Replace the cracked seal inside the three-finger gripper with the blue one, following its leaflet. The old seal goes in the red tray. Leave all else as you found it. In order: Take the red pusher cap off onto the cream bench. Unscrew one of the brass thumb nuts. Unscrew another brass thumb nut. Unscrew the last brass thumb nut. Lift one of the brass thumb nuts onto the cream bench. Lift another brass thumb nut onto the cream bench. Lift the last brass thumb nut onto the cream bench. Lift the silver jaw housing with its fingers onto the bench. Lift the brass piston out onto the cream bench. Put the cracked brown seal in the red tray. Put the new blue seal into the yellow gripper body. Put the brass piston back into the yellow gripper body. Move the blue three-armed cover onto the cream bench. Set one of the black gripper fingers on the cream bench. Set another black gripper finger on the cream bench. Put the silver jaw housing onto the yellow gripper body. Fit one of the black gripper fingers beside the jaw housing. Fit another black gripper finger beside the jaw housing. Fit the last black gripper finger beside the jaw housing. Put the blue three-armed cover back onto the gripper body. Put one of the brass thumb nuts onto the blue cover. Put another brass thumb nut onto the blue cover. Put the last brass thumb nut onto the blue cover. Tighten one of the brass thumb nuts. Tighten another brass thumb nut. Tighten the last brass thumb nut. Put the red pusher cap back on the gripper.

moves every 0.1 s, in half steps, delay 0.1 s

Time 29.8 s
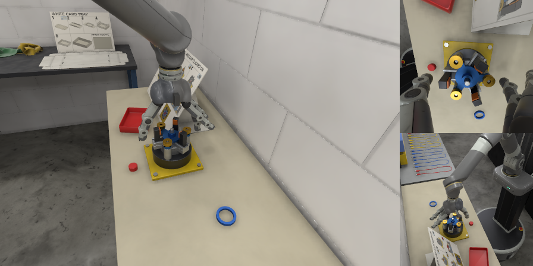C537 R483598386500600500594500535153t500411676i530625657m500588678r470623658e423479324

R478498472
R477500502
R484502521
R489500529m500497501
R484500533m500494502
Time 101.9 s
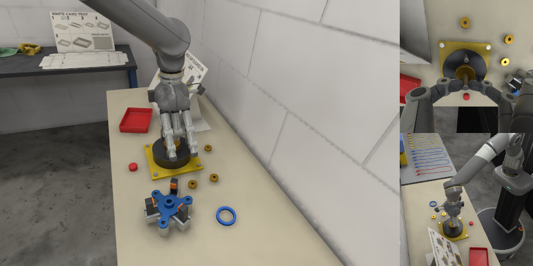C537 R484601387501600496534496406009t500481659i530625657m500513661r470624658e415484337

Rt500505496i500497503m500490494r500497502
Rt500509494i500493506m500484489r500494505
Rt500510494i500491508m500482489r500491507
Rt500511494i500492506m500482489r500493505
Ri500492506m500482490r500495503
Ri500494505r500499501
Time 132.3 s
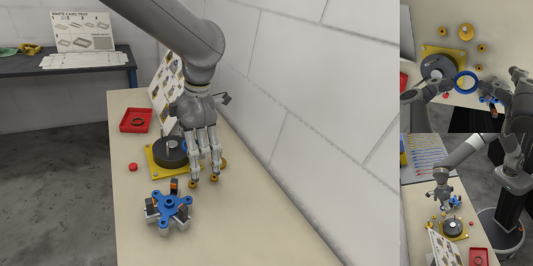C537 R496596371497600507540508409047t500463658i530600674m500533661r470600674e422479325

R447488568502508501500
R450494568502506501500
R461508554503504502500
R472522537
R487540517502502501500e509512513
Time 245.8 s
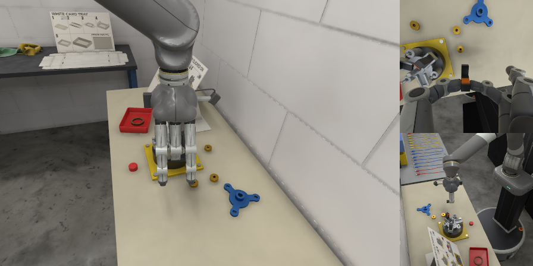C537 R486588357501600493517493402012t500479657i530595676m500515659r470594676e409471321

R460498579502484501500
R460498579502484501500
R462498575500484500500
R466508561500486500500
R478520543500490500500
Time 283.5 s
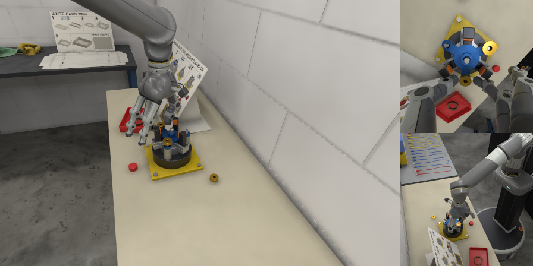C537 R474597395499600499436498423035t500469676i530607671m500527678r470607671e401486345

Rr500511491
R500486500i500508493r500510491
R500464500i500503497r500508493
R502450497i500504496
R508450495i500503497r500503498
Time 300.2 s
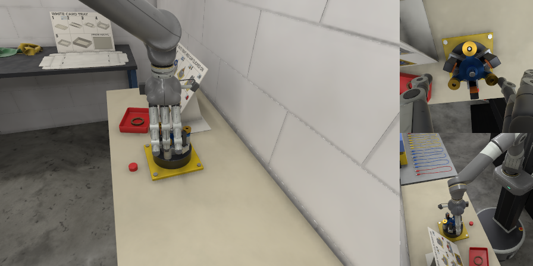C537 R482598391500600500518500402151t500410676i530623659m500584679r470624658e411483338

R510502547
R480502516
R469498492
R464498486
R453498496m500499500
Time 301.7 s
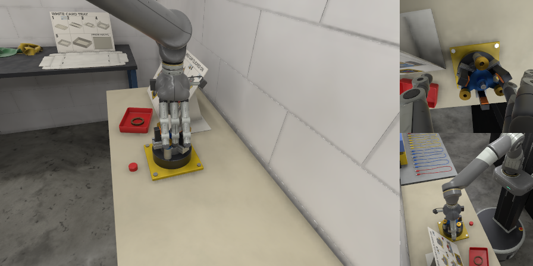C537 R483598397500600500519499402153t500410676i530623659m500586679r470624658e412486342

R464498486m500501499
R453500496m500502499
R446498506m500496501
R452498505m500488505
R469500492m500484506
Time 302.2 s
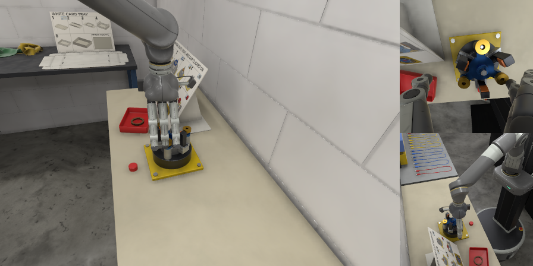C537 R473598395500600500519500402153t500410676i530623659m500596674r470624658e407482339

R515500469m500485506e509490482
R550500456m500495502
R542500467m500501500
R516500489m500503499
Rm500503499
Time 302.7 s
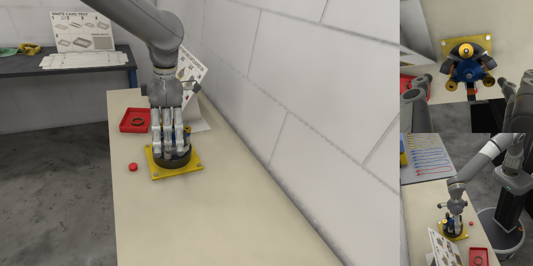C537 R479598388500600500518500402152t500410676i530623659m500585679r470624658e410481336

hold
hold
hold
R519500533
R537500561
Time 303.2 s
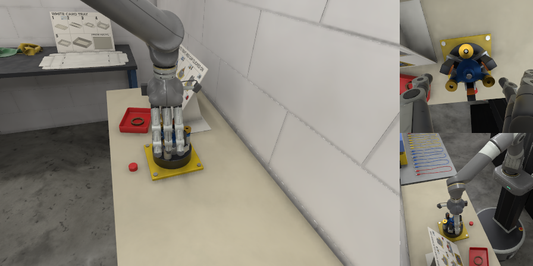C537 R481597391500600500518500402153t500410676i530623659m500587678r470624658e412483338

R516504546
R484502514
R468496491
R464498486
R453498496
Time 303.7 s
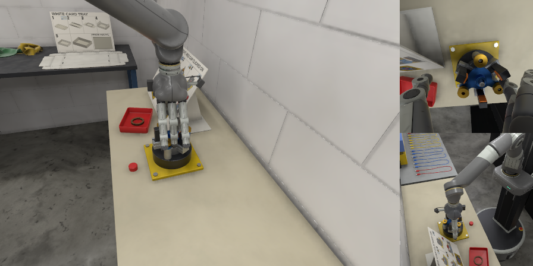C537 R481598395501600500520500402153t500410676i530623659m500593676r470624658e411484339

R448496507
R455500504m500487505
R473502490m500483507
R519500467m500485506
R557498458m500496501
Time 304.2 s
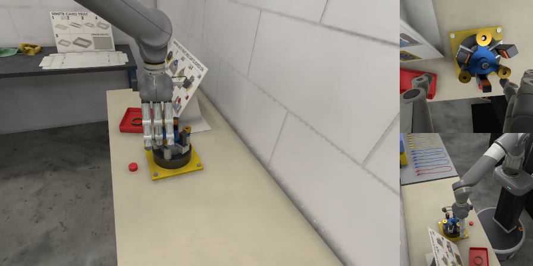C537 R474598392500600500518500402151t500410676i530623659m500585679r470624658e407480337

R565500501m500501499
R549502550m500503499
R510502547m500503499
R480500516
R470496491
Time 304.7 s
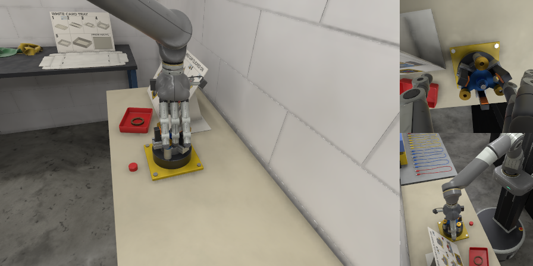C537 R483598397500600500519500402152t500410676i530623659m500586678r470624658e413486341

R463500484m500502500
R451500495m500503499
R446498506
R455498504m500489504
R470500491m500484506
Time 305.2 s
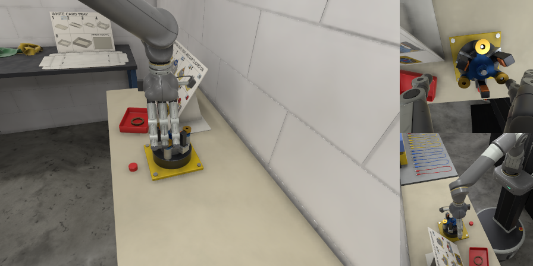C537 R473598395500600500519500402153t500410676i530623659m500597674r470624658e407481338

R517502466m500485506
R557500456m500496502
R562500488m500501500
R543500530m500503499
R510500537
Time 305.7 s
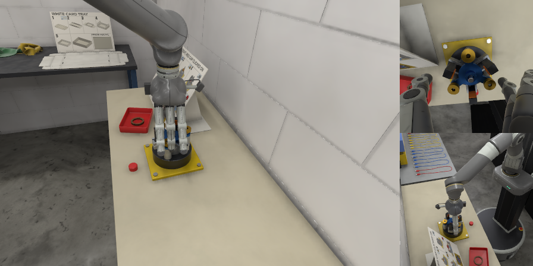C537 R483598392500600500518500402152t500410676i530623659m500586679r470624658e413484339

R484500521
R475498503
R468500494
R461500499
R458498502m500494502
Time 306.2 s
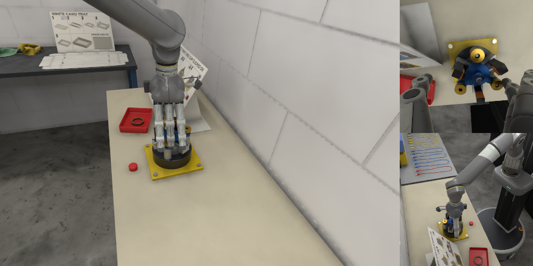C537 R478598393500600500519500402153t500410676i530623659m500595675r470624658e410483339

R464498496m500490504
R478500486m500488505
R514500474m500490503
R546500472m500498500
R555502499m500502499
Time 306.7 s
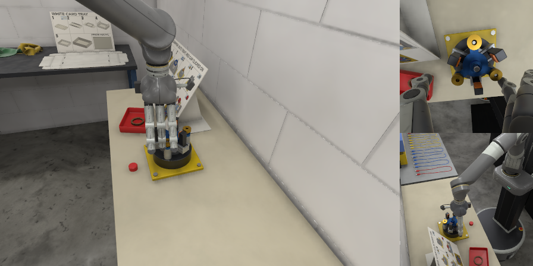C537 R478598389500600500518500402150t500410676i530623659m500583679r470624658e409481336

R542500531m500504499
R512500534
R485500519
R475498503
R468500494
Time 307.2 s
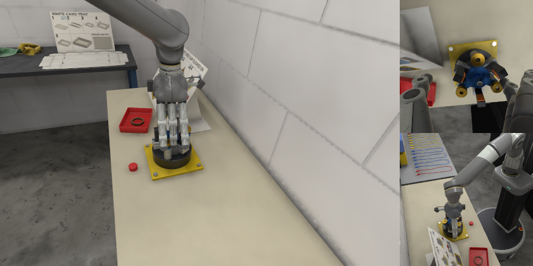C537 R481598394500600500519500402153t500410676i530623659m500590677r470624658e412484340

R461500499
R458500502m500494502
R466498497m500490504
R478500486m500488505
R514500474m500491503
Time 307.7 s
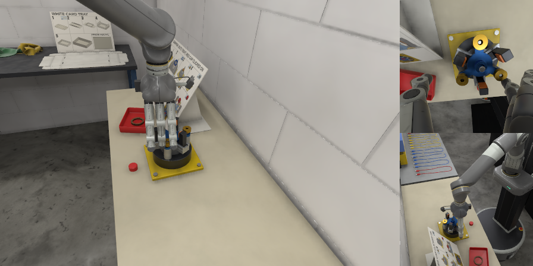C537 R473598392500600500518500402153t500410676i530623659m500587678r470624658e407480337

R546500472m500499500
R555502499m500502499
R542500531m500504499
R509500534
R485500519
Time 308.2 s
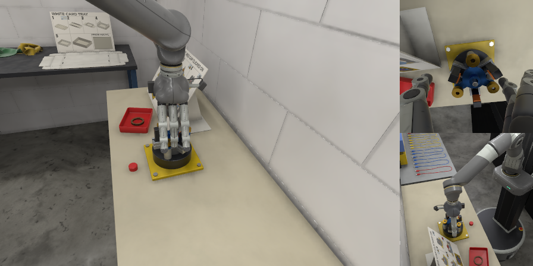C537 R483598394500600500518500402153t500410676i530623659m500587678r470624658e413485340

R475498503
R470498495
R463500498m500495501
R458500502m500492503
R467500496m500489504
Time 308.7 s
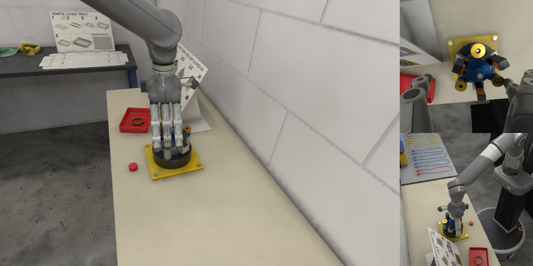C537 R476598393500600500519500402153t500410676i530623659m500595675r470624658e408482338

R480500487m500487505
R513500475m500490503
R540498471m500499500
R535500479m500503499
R514500492m500505499
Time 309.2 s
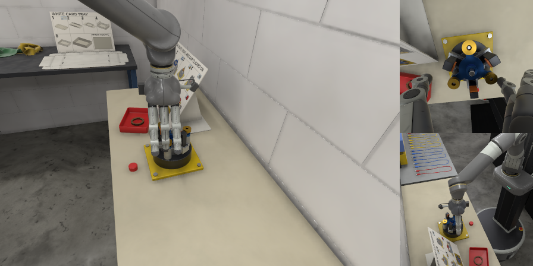C537 R479598388500600500518500402151t500410676i530623659m500584679r470624658e410481336

hold
R501500498
hold
R500500500
R500500500500496500500
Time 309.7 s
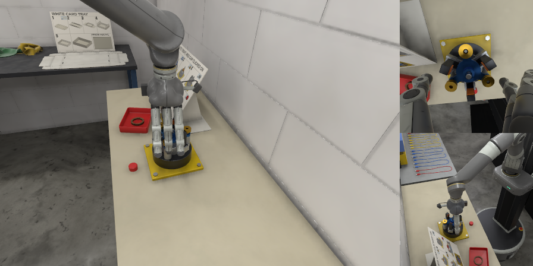C537 R479598388500600500518500402153t500410676i530623659m500588678r470624658e410481336

R502500497500478500500
R504500493500456500500
R507498493500434500500
R510498492500418500500
R510500495502412501500
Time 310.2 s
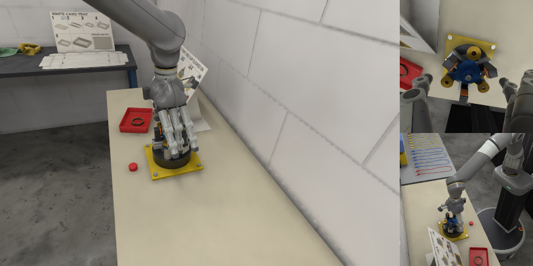C537 R481598386500600500563500422153t500410676i530623659m500588678r470624658e414480333

R509500496502412501500
R509500501500412500500
R508500503500412500500
R507500504500414500500
R504500505500418500500
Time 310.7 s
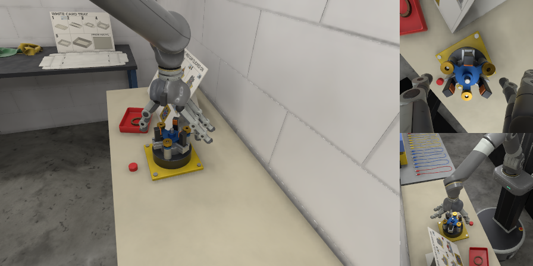C537 R483598387500600500600500498153t500410676i530623658m500588678r470624658e420480328

R501500506500434500500
R501500503500454500500
R500500500500478500500
hold
hold
